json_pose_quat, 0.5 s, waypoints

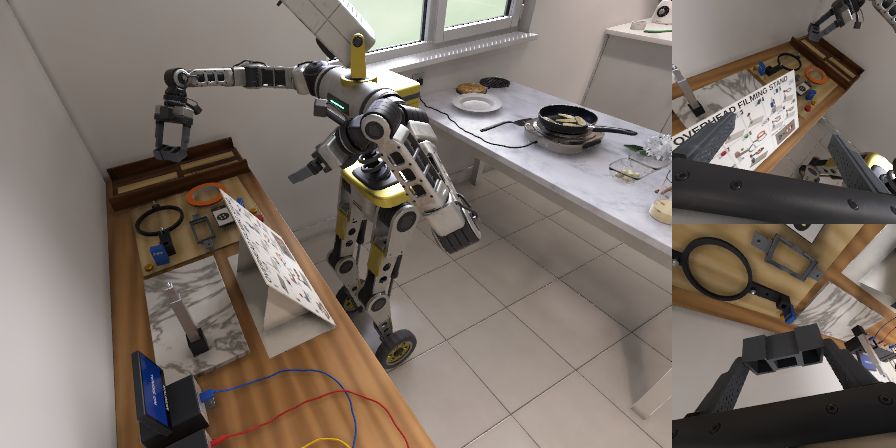R 551 -321 321, 43 37 -82, -65 76 0, 88. L 325 237 446, 40 -70 -59, -84 -54 8, 110. Base. Camera 611 883 849, -36 -68 -64, -86 51 -5
{"right": {"position": [0.551, -0.321, 0.321], "rotation": [0.281, -0.330, 0.895, 0.104], "gripper": 0.088}, "left": {"position": [0.325, 0.237, 0.446], "rotation": [0.245, 0.792, -0.411, 0.379], "gripper": 0.110}, "base": [0.000, 0.000, 0.000]}

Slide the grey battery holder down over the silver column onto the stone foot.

{"right": {"position": [0.551, -0.320, 0.321], "rotation": [0.282, -0.330, 0.895, 0.104], "gripper": 0.078}, "left": {"position": [0.325, 0.238, 0.446]}, "base": [0.000, 0.000, 0.291]}
